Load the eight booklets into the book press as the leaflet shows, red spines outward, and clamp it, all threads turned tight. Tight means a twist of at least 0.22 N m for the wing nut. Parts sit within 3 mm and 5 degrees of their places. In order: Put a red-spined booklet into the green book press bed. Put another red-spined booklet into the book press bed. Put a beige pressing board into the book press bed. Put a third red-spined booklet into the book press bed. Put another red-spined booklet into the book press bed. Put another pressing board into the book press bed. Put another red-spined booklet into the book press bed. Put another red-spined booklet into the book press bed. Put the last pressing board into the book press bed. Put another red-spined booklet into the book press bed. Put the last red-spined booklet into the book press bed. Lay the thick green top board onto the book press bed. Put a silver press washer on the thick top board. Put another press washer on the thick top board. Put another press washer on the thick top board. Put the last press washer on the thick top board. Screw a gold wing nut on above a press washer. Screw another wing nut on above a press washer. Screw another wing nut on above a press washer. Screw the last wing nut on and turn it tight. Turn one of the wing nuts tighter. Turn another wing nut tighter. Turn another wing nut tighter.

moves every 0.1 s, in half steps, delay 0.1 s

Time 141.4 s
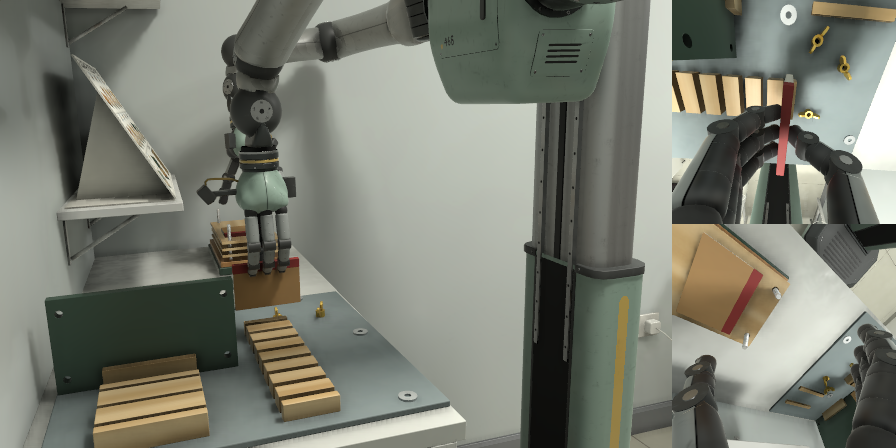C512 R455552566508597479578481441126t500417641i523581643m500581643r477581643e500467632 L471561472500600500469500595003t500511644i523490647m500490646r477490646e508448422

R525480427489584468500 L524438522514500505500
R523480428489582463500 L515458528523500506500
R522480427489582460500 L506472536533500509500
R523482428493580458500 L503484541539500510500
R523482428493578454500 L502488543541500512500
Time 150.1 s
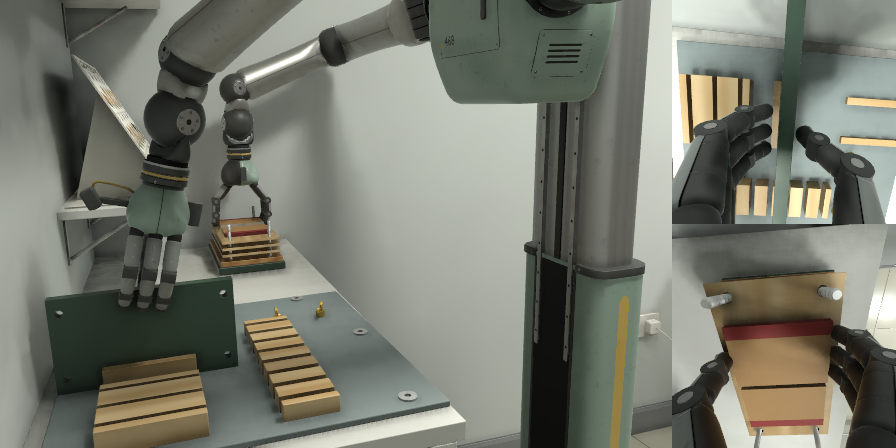C512 R442573609499600501595501531101t500436645i523555647m500555647r477554646e504469635 L435562436475597492469500595025t500522645i523480647m500479647r477480646e510453414

R503498500t500499500i500500499m500499500r500499500 L503502500t500496500i500506499m500505500r500505500
Rm500501500r500501500 Lt500496500i500506500m500505500
R503494500t500499500i500501500 Lt500496500i500505500m500505500r500505500
R503490500m500502500r500502500 Lt500496500i500504500m500505500r500505500
R503482500t500499500i500502500m500502500 Lt500496500i500505500m500505500r500505500
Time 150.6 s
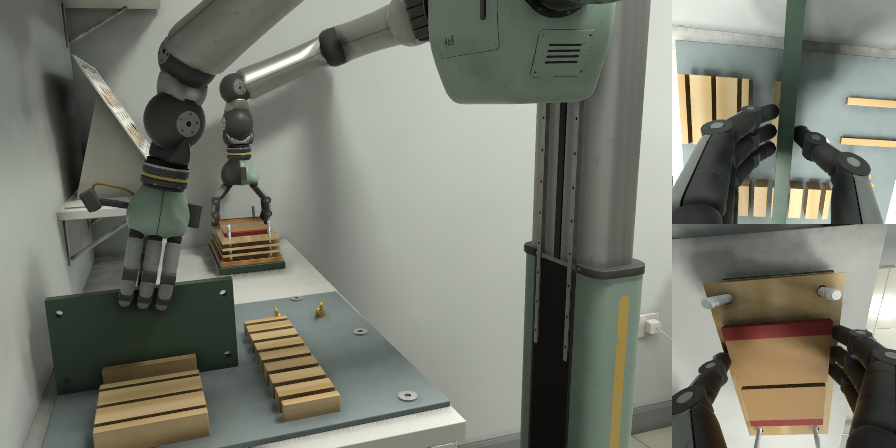C512 R442573609499600501595501531104t500434645i523556646m500556647r477555646e504469635 L435563436475597492469500595015t500518645i523486647m500485647r477485647e510453415

R504466498t500496500i500505500m500505500r500505500 L504496498t500501500i500501500m500505500r500505500
R504452498t500494500i500510500m500509500r500510500 L504494498t500495498i500503499m500503499r500502499
R503444495498498499500t500496500m500509500r500510500 L503488500t500485494i500507497m500507497r500506497
R506440492496496499500t500500501 L503476500t500475488i500512495m500511495r500510495
R510444485492492497500t500502500 L504460498t500474486i500513494m500512494r500512494
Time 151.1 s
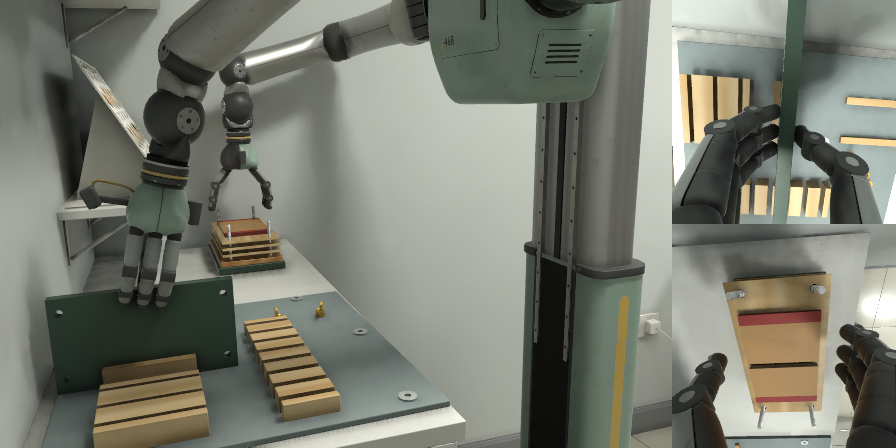C512 R442562608499600500595501532118t500429645i523565646m500565647r477565647e506466637 L435561436476597492469500595010t500516645i523488647m500488647r477488646e510453414

R513450478488486496500 L508444499t500475487i500514494m500514494r500513495
R517462468482480495500 L524434504
R520472461476474496500t500501500 L544434511
R524478456472470495500 L569440519r500514494e527448472
R526482452471470497500 L589444526e531450470
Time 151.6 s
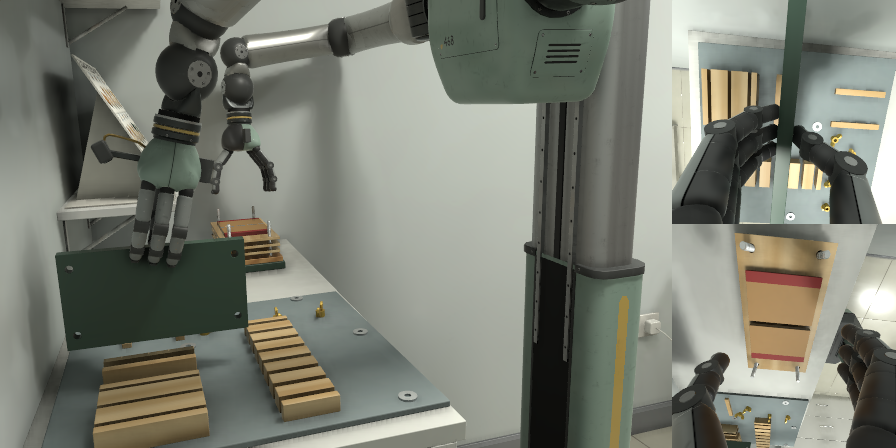C512 R446552600504599484588504548117t500432645i523566646m500566647r477567646e509463639 L441546438475597492469500595009t500515644i523488646m500488647r477488647e514443410

R524482451470470498500 L598444527e535454468
R524482451468470500500 L601446527e535458471
R523482450467470501500 L603446528e536460474
R524484451469470503500 L601448530503500500500e535462478
R524484451468472504500 L590456532508500503500e536474474
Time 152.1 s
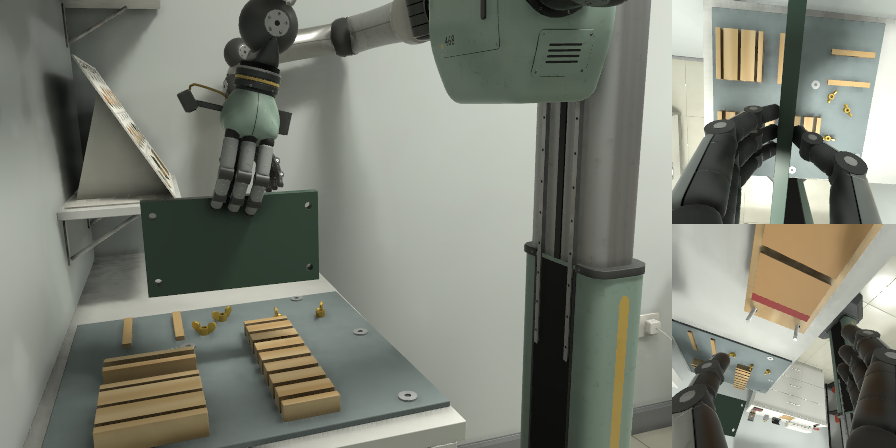C512 R452547587514590459571520567117t500432645i523566646m500566647r477567646e510463640 L467532447474596492469499595009t500515644i523488647m500488647r477488646e525430401

R526484450465474505500 L576468534513500506500e533486470
R524484451465474507500 L558484536522498511500e535506461
R524482451464474509500 L543496540531498515500e541524448
R526484450466476510500 L527508541539498518500
R524484448465478512500 L516514543545498519500
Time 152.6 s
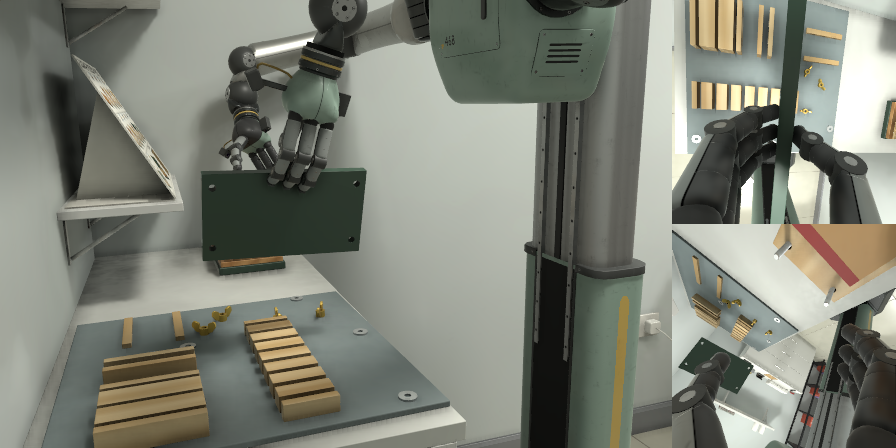C512 R459543573522574436551547572117t500432645i523566646m500566647r477567646e511464641 L483527458464593510470478593009t500515644i523488647m500488647r477488646e535428391

R523484450464480514500 L512516545548498519500
R524484451464480514500 L512518545548498519500
R526484452464482514500 L512518545548498519500
R526484450462482515500 L512520545549500520500
R524486451462484515500e495508497 L511518544551500518500e557594471
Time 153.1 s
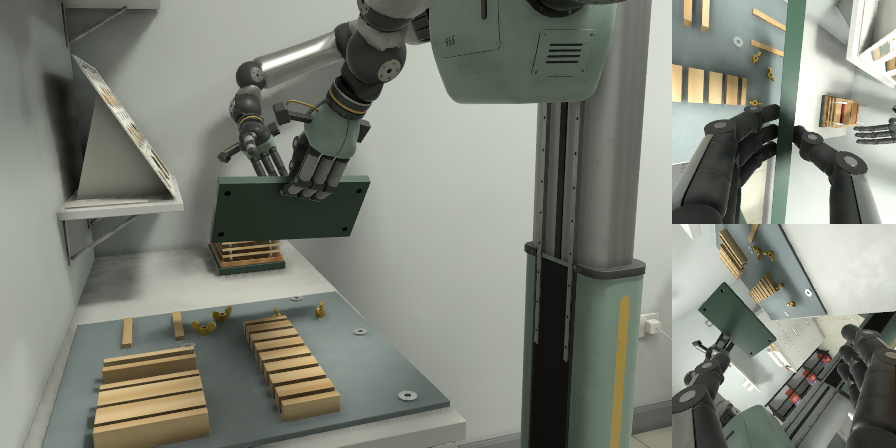C512 R465539559528552419531575559117t500432645i523566646m500566647r477567646e513466641 L485533471449573546475437574009t500515644i523488646m500488647r477488646e550451375

R526486450461486517500 L509520543552502517500
R524484451463488518500 L508520545550502516500
R526486452463490518500 L508520545550504516500
R524486451460492518500 L509522546550506516500
R524486451463494518500 L509522546550506516500
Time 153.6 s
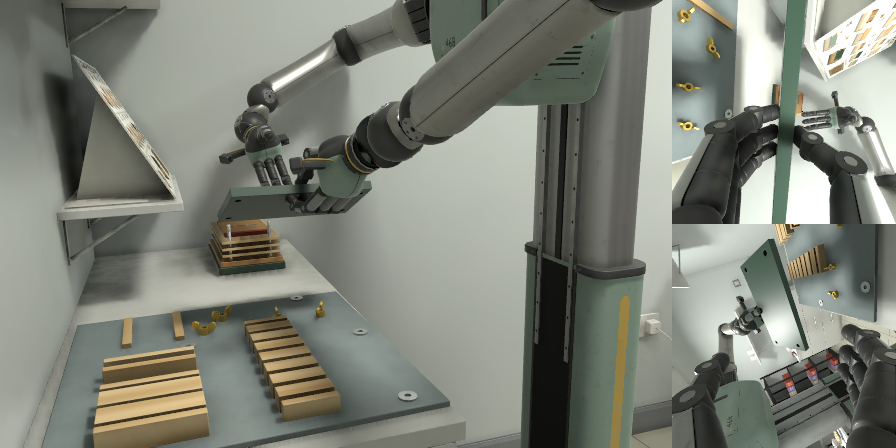C512 R471535545532526409512594531117t500432645i523566646m500566647r477567646e512469641 L487538484443538572488409539009t500515644i523488646m500488647r477488646e560474371

R521488456467496516500 L509522546550506516500e482586536
R516490467474498513500 L508518540545508512500
R513494478481500509500 L510514531533506509500
R510496485489500505500 L506508519523504506500
R507496493 L505502511
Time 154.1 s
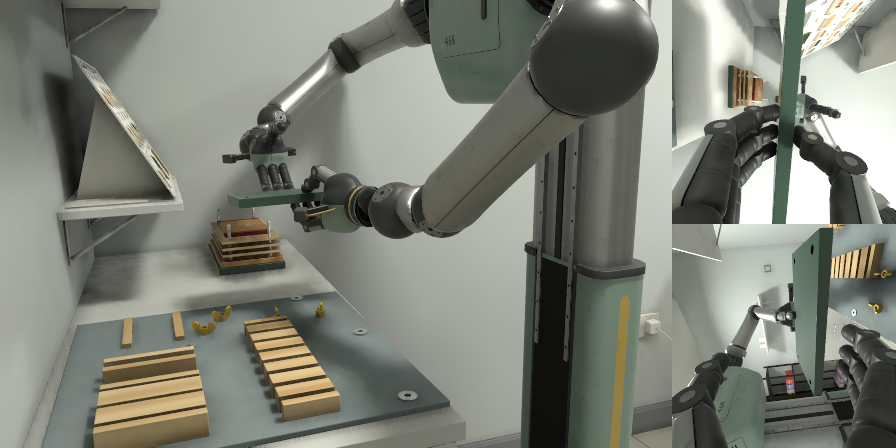C512 R475532536533506406499600507117t500432645i523566646m500566647r477567646e510473639 L488543495445503584499400503009t500515644i523488646m500488647r477488646e556495380

hold
L503498500502500501500
hold
hold
hold
L503498500502500501500
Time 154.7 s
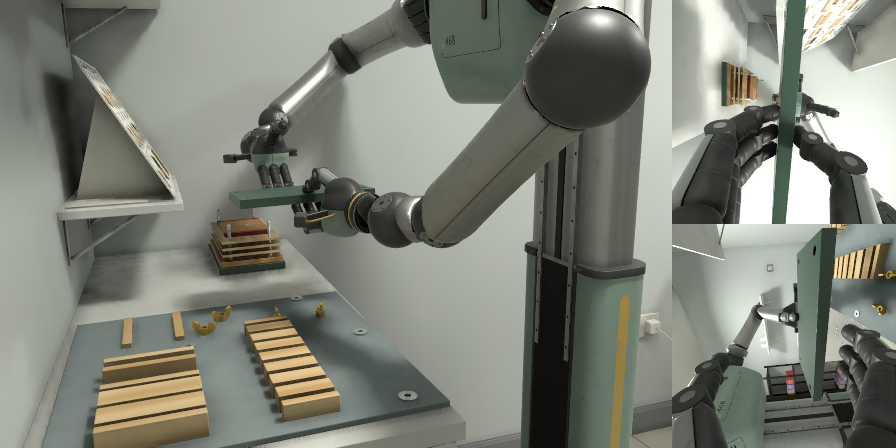C512 R475532535533506406499600506117t500432645i523566646m500566647r477567646e510474639 L488543496446500584500400500009t500515644i523488646m500488647r477488646e556498381

hold
hold
R503500500 L504496498
hold
hold
L503498500
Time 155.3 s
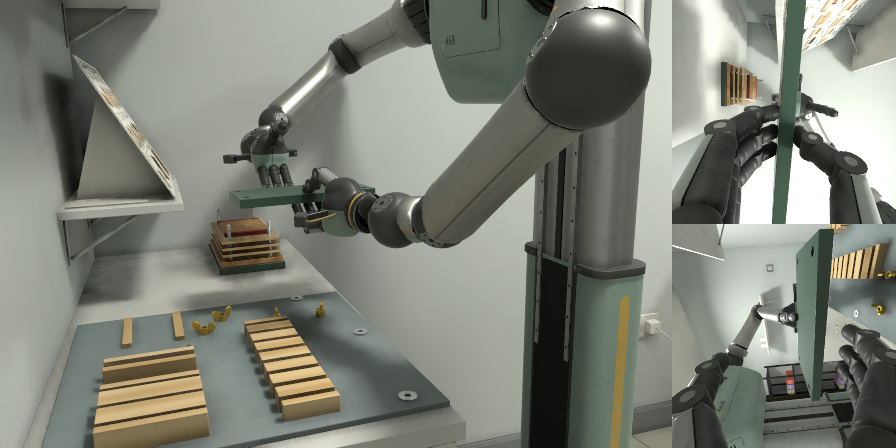C512 R475532536533506406499600506117t500432645i523566646m500566647r477567646e510474639 L488543496446500584500400500009t500515644i523488646m500488647r477488646e556498381

R504500498t500503500i500495500m500497500r500496500
R505504496497500500500t500507500i500492500m500493500r500493500
R507514493t500510500i500489500m500490500r500490500
R508524489497500498500t500510500i500489500m500489500r500489500
R509530487495502497500t500508500i500489500m500489500r500488500
R510534485494502498500t500506500i500489500m500489500r500488500
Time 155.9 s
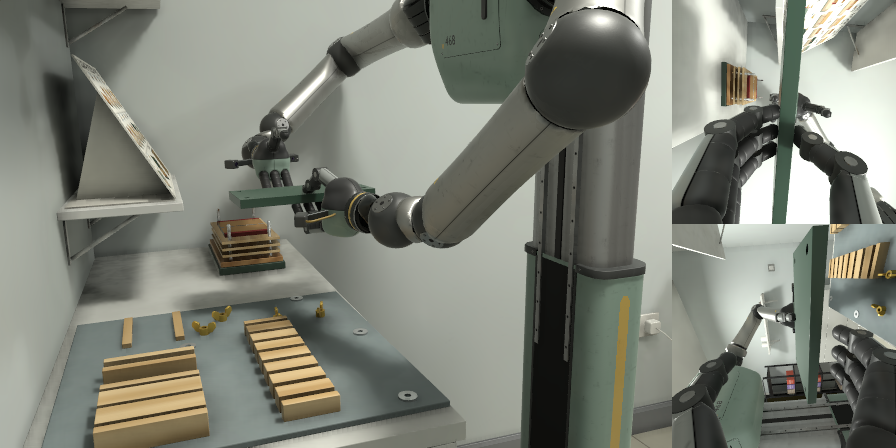C512 R476535534533504406500600504099t500441645i523555646m500557647r477557646e509476637 L488543496446500584500400500009t500515644i523488646m500488647r477488646e556498381

R511532484494502498500t500506500i500488500m500488500r500488500
R511530484494502498500t500507500i500488501m500488500r500489500
R510524482t500508499i500488500m500488500r500488500
R508516481498500499500t500509500i500488500m500488500r500488500 Lt500476488m500515493
R509510480t500510500i500488500m500488500r500488500
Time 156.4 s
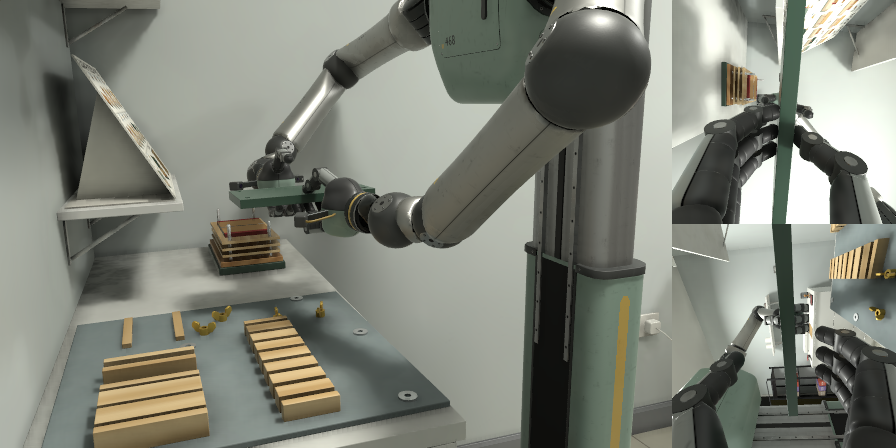C512 R478544530532498405502600498073t500449645i523539647m500540647r477540646e507484634 L488543496446500584500400500009t500515644i523488646m500488647r477488646e556498381

R509504480t500510500i500488500m500488500r500488500
R509502484t500510500i500488500m500488500r500488500
R507500490t500510500i500495500m500495500r500494500
R505498493t500511500i500495500m500495500r500495500
Rt500512500m500496500r500496500
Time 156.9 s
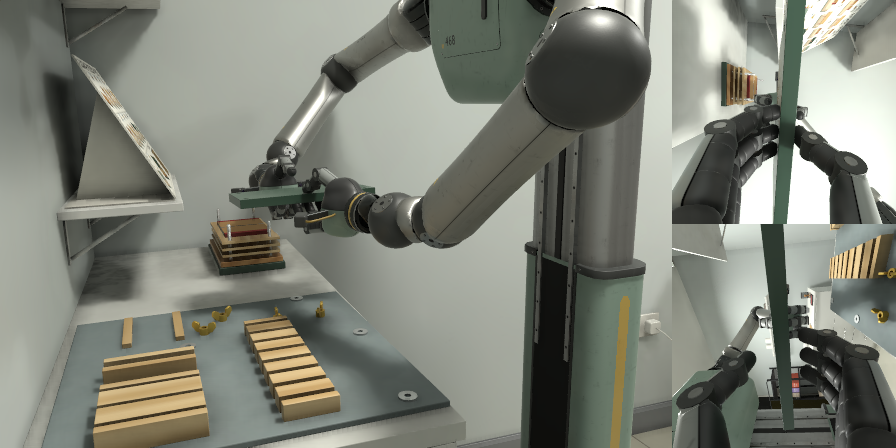C512 R480545526532497405502600498044t500462645i523522647m500524647r477523647e506486632 L488543496446500584500400500009t500515645i523489646m500489646r477488646e556498381

Rt500512500
Rt500503500i500498500r500498500
Rt500510497i500494498m500493498r500494498
Rt500502500i500499500m500499500r500499500
Rt500503500
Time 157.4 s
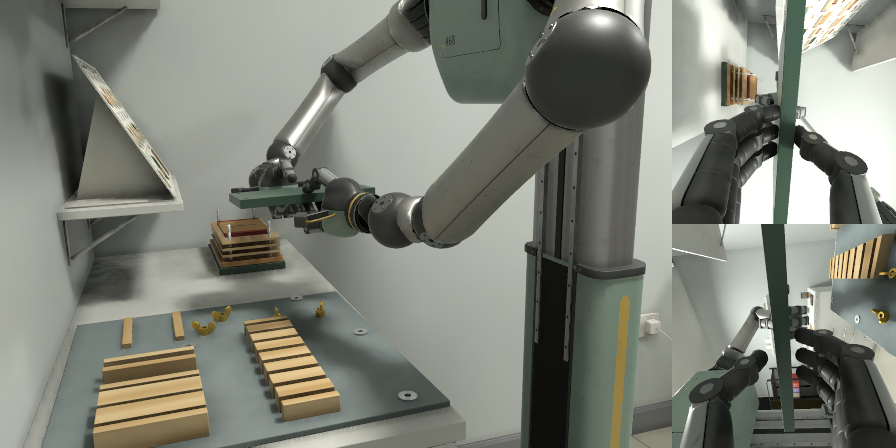C512 R480545526532497405502600498028t500474645i523519646m500519646r477519646e506486632 L488543496446500584500400500009t500515645i523489646m500489646r477488646e556498381

Rt500506499i500498500m500498500r500498500
Rt500502500i500498500m500498500r500498500 Li500512495m500514494
Rt500504500i500496500m500495500r500496500
Rt500503501i500496501r500496501
Rm500496501
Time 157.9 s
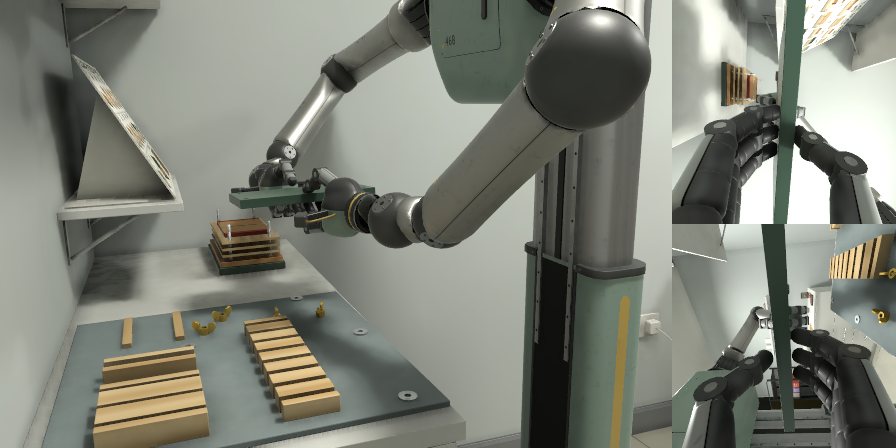C512 R480545526532497405502600498019t500479644i523516646m500516646r477516646e506486632 L488543496446500584500400500009t500515645i523489646m500489646r477488646e556498381

Rt500504500i500496500m500495500r500495500
Rt500505500i500494500m500495500r500494500
Rt500501500i500494500m500499500r500494500
Rt500508497i500496498m500495498r500496498
R504498498t500518492i500492496m500491496r500492496
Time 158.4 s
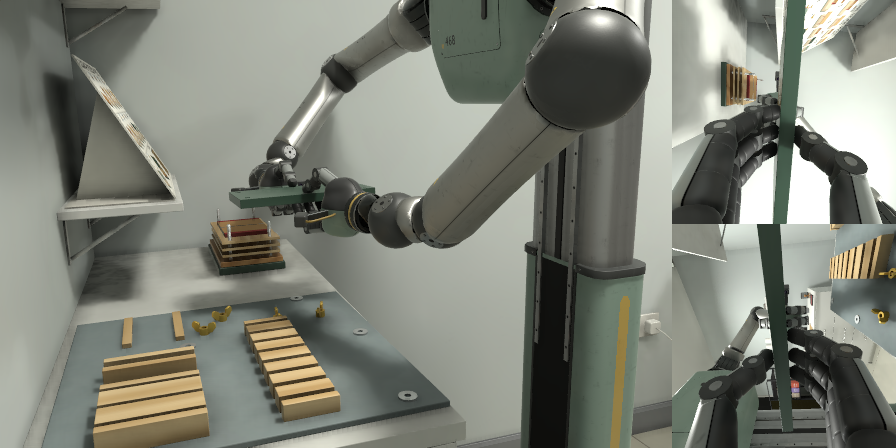C512 R480545526532497405502600498012t500482646i523511648m500512647r477511648e506486632 L488543496446500584500400500009t500515644i523489646m500489646r477488646e556498381

Rt500527486i500488494m500486494r500488494
Ri500487494r500487494
Ri500486494m500486494r500486494
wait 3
L504498498500500500500t500487494i500506498m500507497r500507497
Lt500501500i500501500m500501500r500501500
Li500499500m500499500r500499500
L505498493
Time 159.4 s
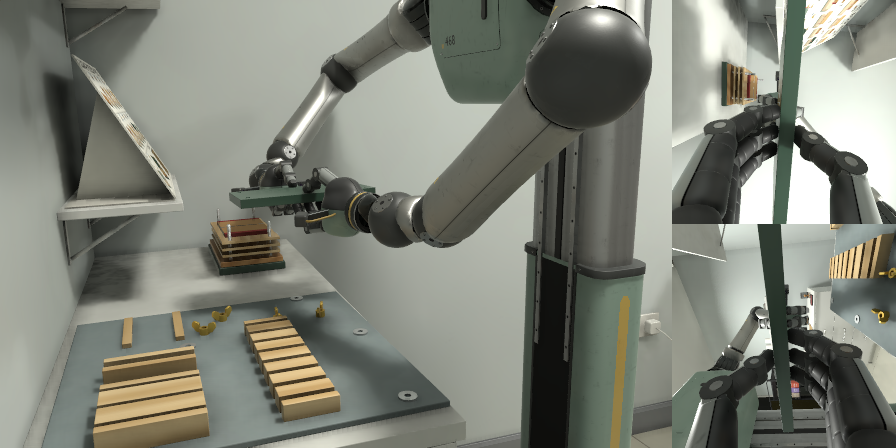C512 R480545525532498405502600498009t500484644i523511647m500511647r477511647e506486632 L489543496446500584500400500011t500516645i523488646m500488646r477488646e556497381

L510500485t500500499i500499500m500499500r500499500
R503498500 L517500475i500499500m500499500r500499500
L527500458499500494500t500505500i500495500m500495500r500495500
R501498506500504500500 L536504442499500484500t500509500i500490499m500489499r500489499
R494502540500524500500 L534510434497498466500i500489500m500489500r500489500
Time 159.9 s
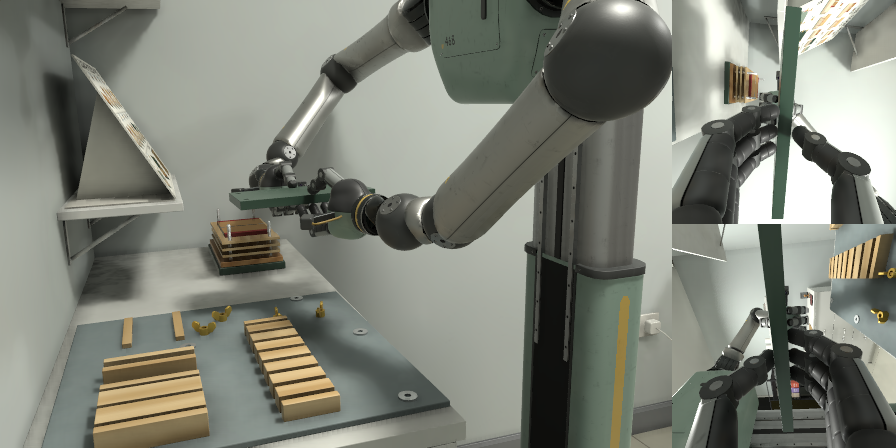C512 R480546526532498405502600498009t500484644i523511647m500511647r477511647e506486632 L492543491446501584498400500015t500518644i523486647m500485647r477485647e561495378

R488506577499544502500 L532516434494496449500i500492500r500492500e546434462
R485508597499554502500 L530520436491492440500m500497500r500497500
R484508599497556500500 L528522436490488434500
R481508599498556499500 L524524434489484431500
R481508594497556500500 L523524433488480433500
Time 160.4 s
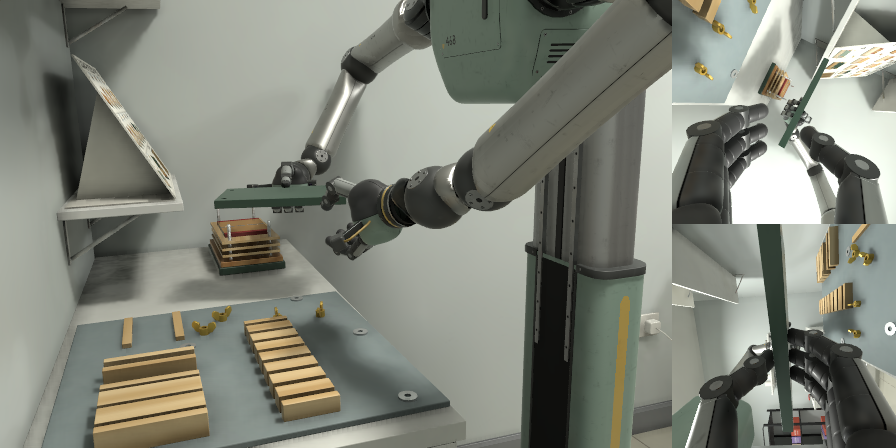C512 R475548545495499400501600499009t500484644i523511647m500511646r477510647e520481642 L500549473448531579452412503034t500526645i523475646m500475646r477475646e575479368

R480508591497556500500 L523524433488476438500
R482510592497556500500 L523526433487472439500
R482512595499558502500 L524526434484468440500
R482514595499558502500 L523524436483464441500
R480516591497556500500 L525524437480462445500e480478501
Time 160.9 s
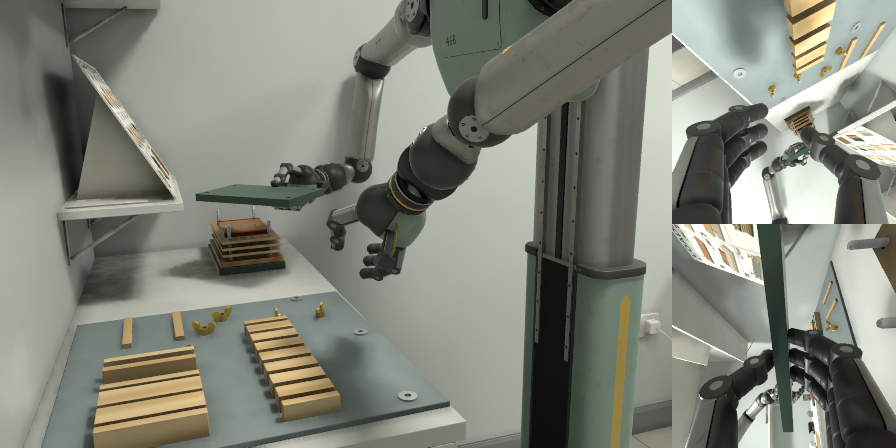C512 R468552571446500416501600500009t500484644i523511647m500511646r477510647e527479645 L507557454459567562412454491034t500527645i523475646m500475646r477475646e585468366

R480518588496556502500 L523526436478458448500e471478499
R478518590499558502500e527536497 L522526434476454451500e459482503
R478520590499556502500e536536498 L522528434475452453500e449484506
R484526575500546503500e538542495 L522528434474452457500
R490532552500534503500e536548491 L523528436470450462500
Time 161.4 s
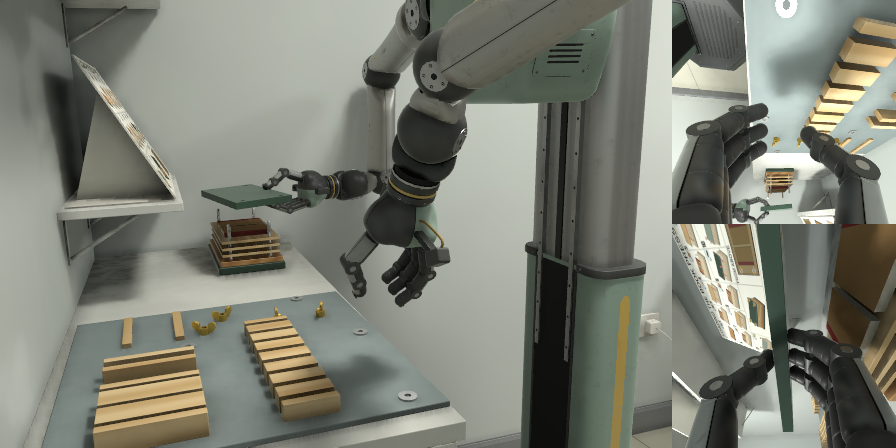C512 R461557596412500453501600500009t500484644i523511647m500511646r477511647e533486645 L514564436478591534410494457034t500527645i523475646m500475646r477475646e578463366

R495532528499520502500e532544489 L523526440468450465500
R499528509e525534488 L519524445469452471500
R502514501e515518493 L513518458475464480500
L511514474484478489500
L508506486492490494500
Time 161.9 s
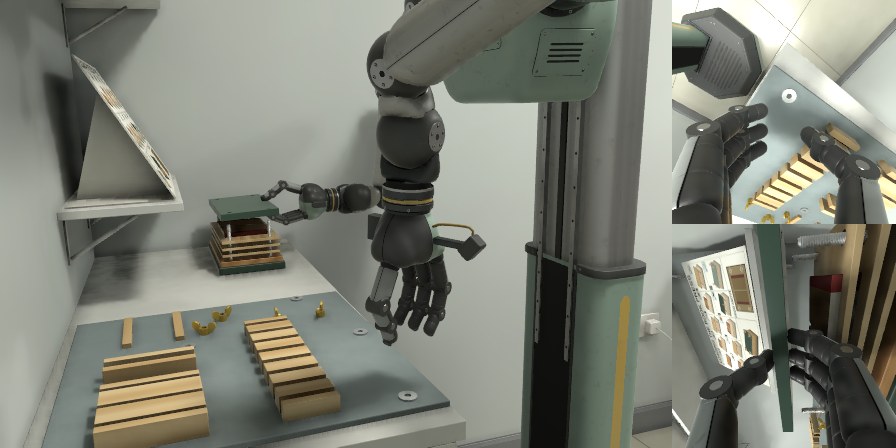C512 R459565604405500468500600500009t500484644i523511646m500511646r477510647e540495643 L519571420497600504436501423034t500527645i523475646m500475646r477475646e563462369

hold
hold
L502500501
R501498498
hold
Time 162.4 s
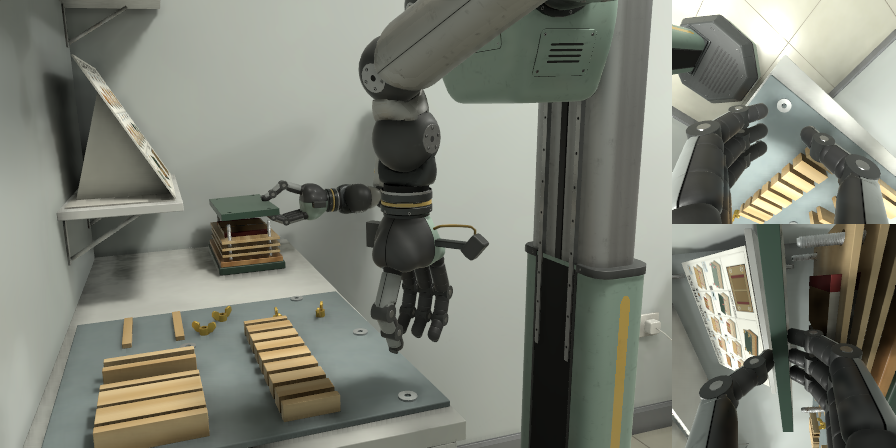C512 R459565604405500468500600500009t500484644i523511646m500511646r477510647e540495643 L520571418500600500440500420034t500527645i523475646m500475646r477475646e561462370

hold
L503500500
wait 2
Lm500499500
Lt500507503i500488503m500493502r500488503
Lt500523505i500464503m500477504r500464503
Lt500540503i500444495m500465503r500446496
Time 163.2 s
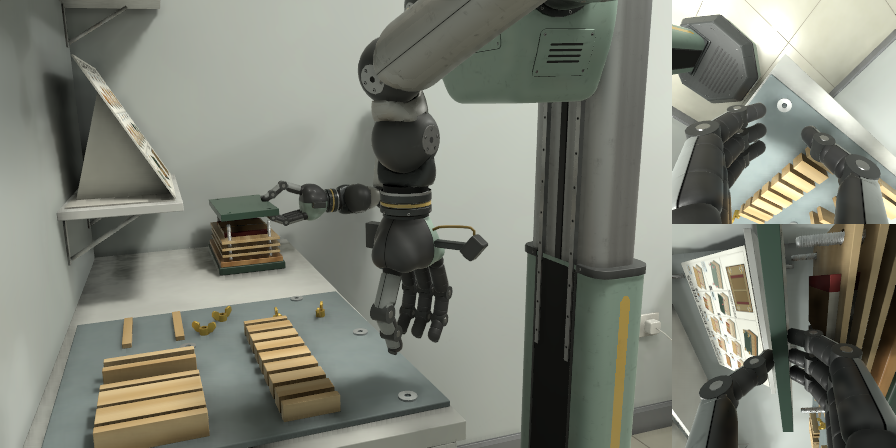C512 R459565604405500468500600500009t500484644i523511646m500511646r477510647e540496643 L520572418500600500440500420040t500529646i523469648m500472648r477469648e561462370

Lt500540499i500442486m500459498r500442486
Lt500532495i500460484m500470496r500460484
Lt500518495i500481490r500479488
Li500490492r500487491
Li500491493
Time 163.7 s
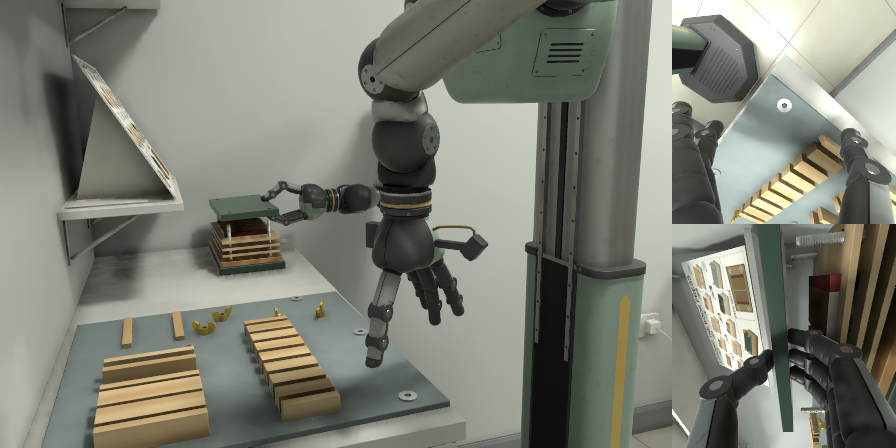C512 R459565604405500468500600500009t500484644i523511646m500511646r477511647e540496643 L520572418500600500440500420126t500573646i523405636m500427647r477406635e561462370

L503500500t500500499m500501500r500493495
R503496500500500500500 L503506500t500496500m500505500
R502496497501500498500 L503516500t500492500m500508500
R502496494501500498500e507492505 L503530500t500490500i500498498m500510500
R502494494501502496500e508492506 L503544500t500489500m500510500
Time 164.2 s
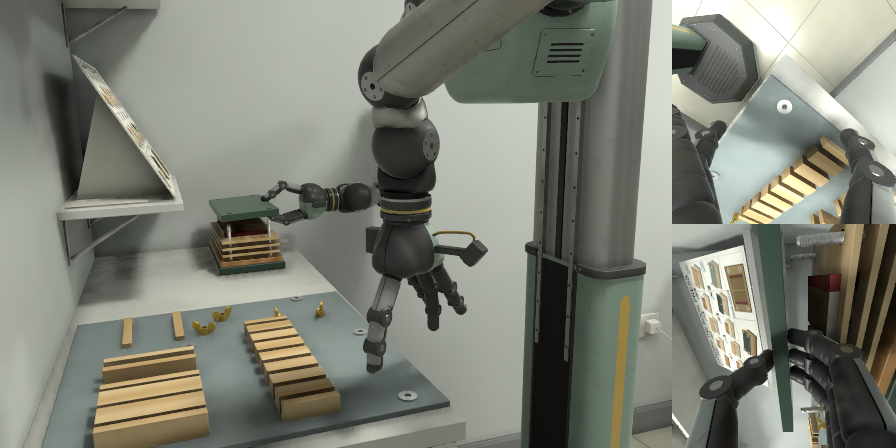C512 R459565604405502468502600501009t500484644i523511646m500511646r477511647e540495643 L520574418500600500440500420118t500569645i523399630m500433647r477397629e560463370

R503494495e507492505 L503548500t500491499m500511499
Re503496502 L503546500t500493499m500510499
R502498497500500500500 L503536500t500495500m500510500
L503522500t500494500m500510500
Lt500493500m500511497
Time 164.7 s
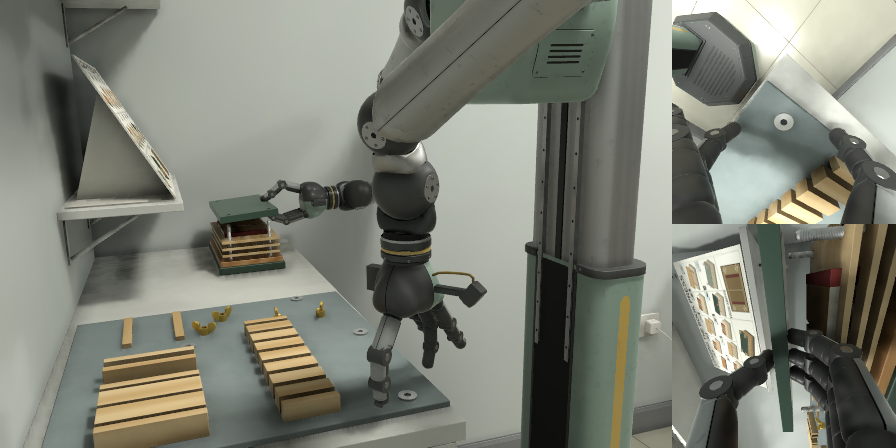C512 R459565603405505469504600501009t500484644i523511646m500511646r477510647e541493644 L520586418500600500440500420092t500558645i523400631m500448647r477397629e557469372

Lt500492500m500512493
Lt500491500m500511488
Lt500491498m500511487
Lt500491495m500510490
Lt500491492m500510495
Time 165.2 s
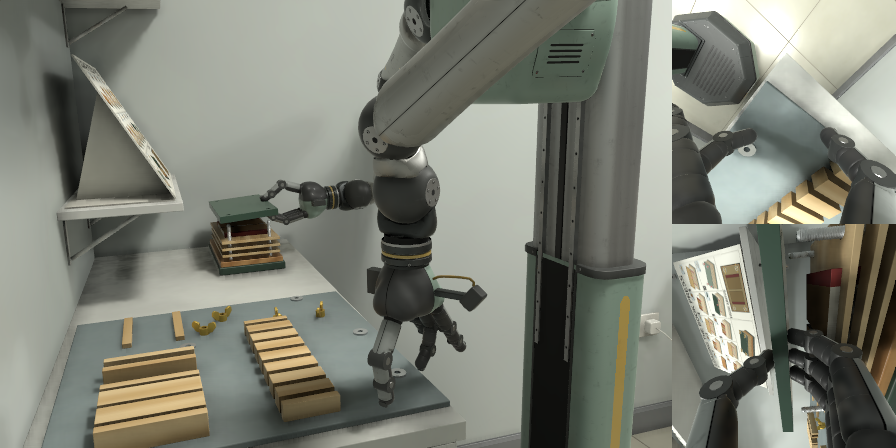C512 R459565603405504469504600501009t500484644i523511646m500511646r477510647e541493644 L520586418500600500440500420062t500547645i523400631m500467634r477397629e557469372

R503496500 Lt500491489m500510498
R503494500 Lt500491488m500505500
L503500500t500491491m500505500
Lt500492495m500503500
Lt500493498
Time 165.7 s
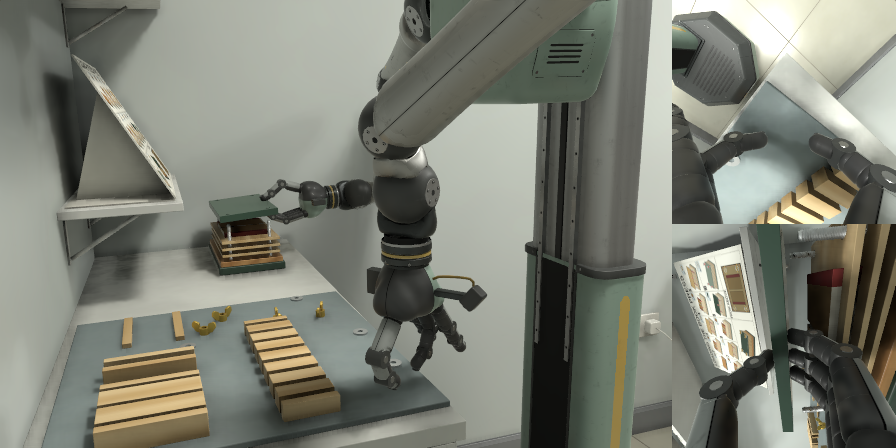C512 R459564603405504469504600501009t500484644i523511646m500511646r477510647e541493645 L520586418500600500440500420037t500532630i523400631m500477631r477397629e557469372

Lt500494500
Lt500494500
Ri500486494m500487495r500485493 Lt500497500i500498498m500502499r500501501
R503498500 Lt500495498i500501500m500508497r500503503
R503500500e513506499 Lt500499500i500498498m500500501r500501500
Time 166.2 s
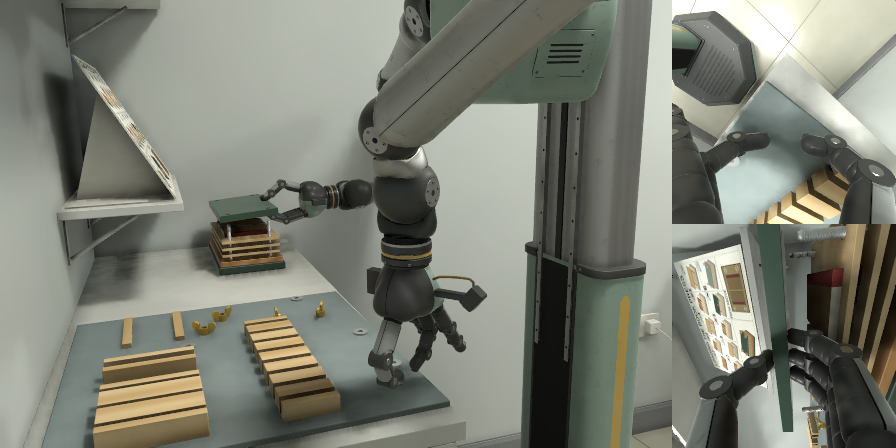C512 R459564603405504469504600501009t500484644i523511646m500511646r477510646e541493645 L520586418500600500440500420027t500525629i523400631m500480630r477397629e557470372

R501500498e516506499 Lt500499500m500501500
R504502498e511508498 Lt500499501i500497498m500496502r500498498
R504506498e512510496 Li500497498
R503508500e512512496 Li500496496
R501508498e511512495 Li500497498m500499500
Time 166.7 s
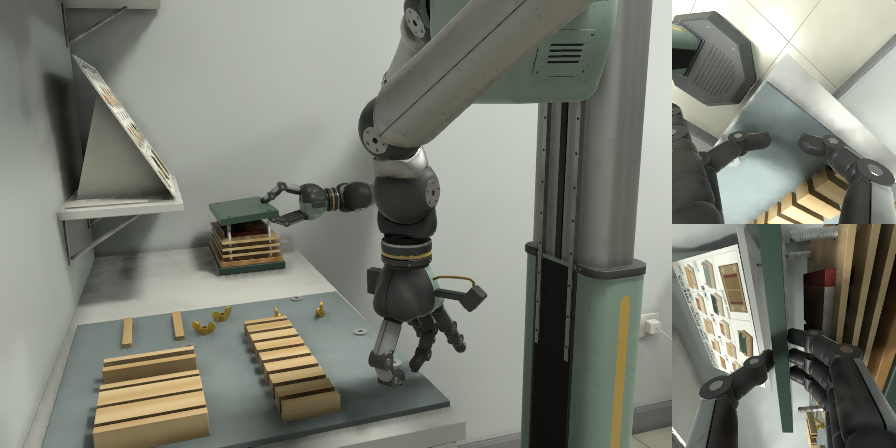C512 R459566603405504469504600501009t500484644i523511646m500511646r477510646e544494644 L520586418500600500440500420025t500523629i523399631m500480631r477400632e557470372

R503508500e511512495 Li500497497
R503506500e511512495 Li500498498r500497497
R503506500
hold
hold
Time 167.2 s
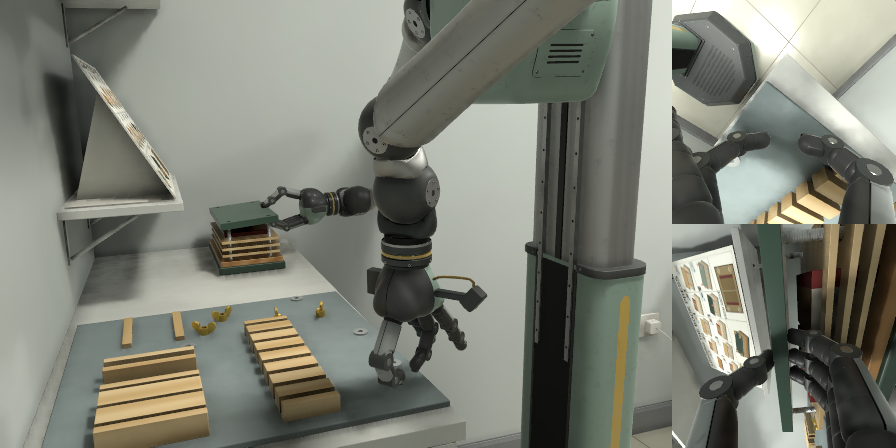C512 R459569603405504469504600501009t500484644i523511646m500511646r477510646e547497643 L520587418500600500440500420025t500522629i523398629m500480631r477399631e557470372

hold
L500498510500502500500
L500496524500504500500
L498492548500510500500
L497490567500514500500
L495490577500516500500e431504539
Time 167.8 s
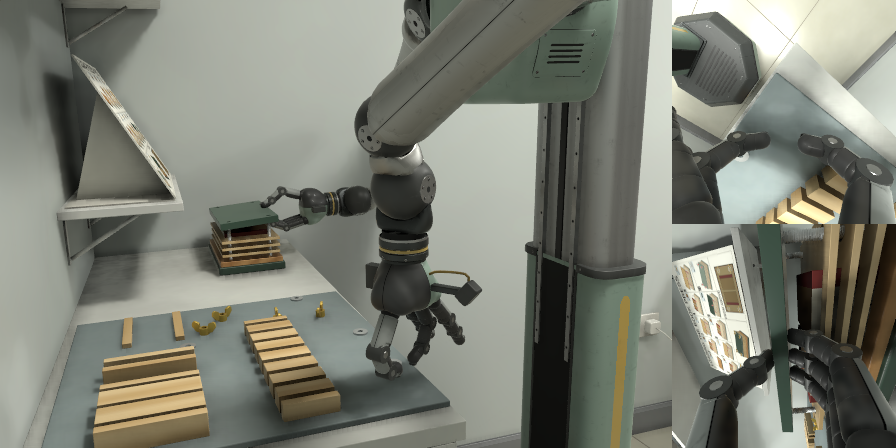C512 R459569603405504469504600501009t500484644i523511646m500511646r477510646e547497643 L519586424500600500436500423025t500522629i523398629m500480631r477400631e553470374

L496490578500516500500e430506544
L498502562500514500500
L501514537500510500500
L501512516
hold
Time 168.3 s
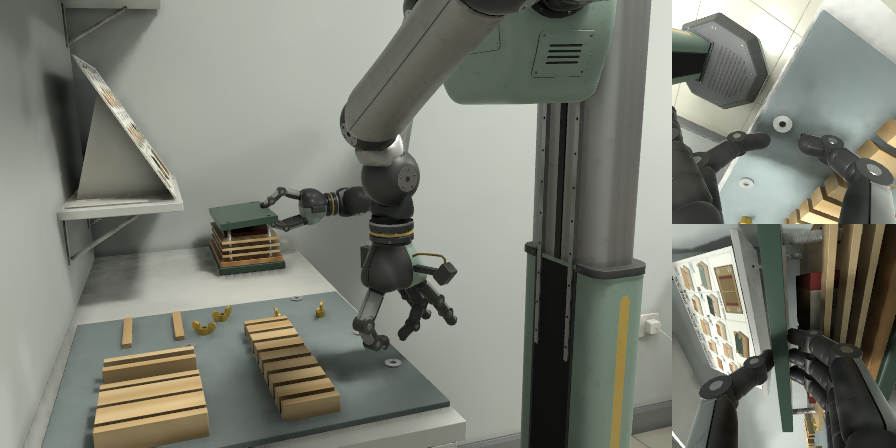C512 R459569603405505469504600501009t500484644i523511646m500511646r477510646e547497643 L518586442500600500427500432025t500522629i523398629m500480631r477400631e538473383

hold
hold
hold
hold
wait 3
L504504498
